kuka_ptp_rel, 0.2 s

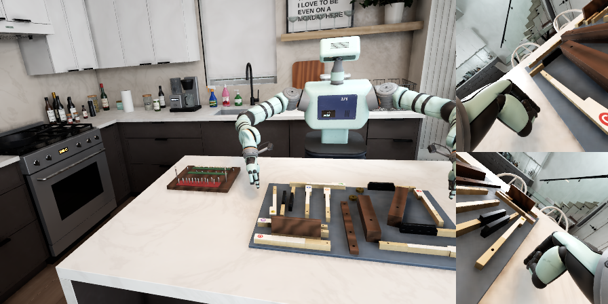R joints 63 58 -50 69 83 -54 42, 674 -313 955, 10 19 -98, 99 0 10, 0, tips 17 37 68, 15 40 104, 5 37 63. L joints 68 61 -61 69 88 -47 40, 675 323 956, 11 -19 -98, -99 0 -11, 0, tips 17 -37 68, 14 -40 105, 5 -36 63. Torso joints 261. Base. Camera 1670 -104 1450, -90 -29 -33, -28 96 -8

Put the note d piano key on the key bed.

R: PTP_REL {A1 -0.68, A2 0.26, A3 -0.09, A4 0.99, A5 -0.78, A6 0.45, A7 0.75}
L: PTP_REL {A1 -0.67, A2 0.43, A3 -0.12, A4 1.10, A5 -0.88, A6 0.57, A7 0.81}
